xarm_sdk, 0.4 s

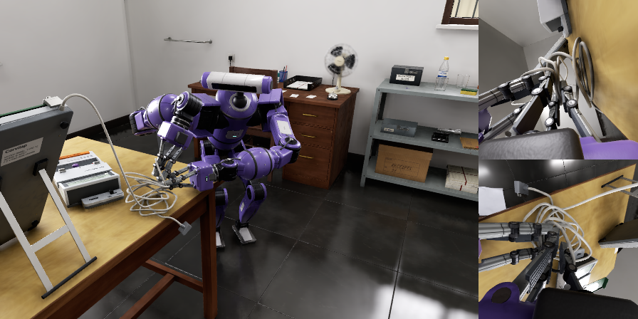R 743 -437 876, 28 -49 -83, 18 -82 55, 8. L 744 -418 830, 29 -96 5, 11 -1 -99, 9. Camera 1815 -474 1376, -88 26 -40, 28 96 1
right.set_servo_cartesian([742.8, -437.0, 876.0, 146.5, -7.9, 17.6])
right.set_gripper_position(55)
left.set_servo_cartesian([744.1, -417.6, 830.1, -87.4, 5.8, -163.0])
left.set_gripper_position(62)

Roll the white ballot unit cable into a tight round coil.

right.set_servo_cartesian([737.4, -425.0, 884.5, 146.7, -7.1, 17.6])
right.set_gripper_position(53)
left.set_servo_cartesian([747.3, -418.5, 817.1, -88.8, 7.2, -162.6])
left.set_gripper_position(30)
